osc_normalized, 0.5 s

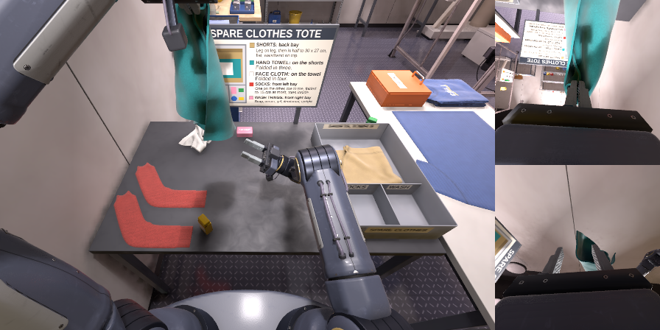R 611 4 235, 16 89 42, -99 17 0, 55. L 527 101 677, 85 0 -53, 0 100 0, 3. Base. Head 0 49. Camera 52 0 784, 66 0 -75, 0 -100 0

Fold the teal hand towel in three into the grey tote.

[0.000, 0.000, 0.000, 0.000, 0.000, 0.000, -0.01, 0.000, 0.000, 0.000, 0.000, 0.000, 0.000, 0.98, 0.000, 0.000, 0.000, 0.000, 0.000]
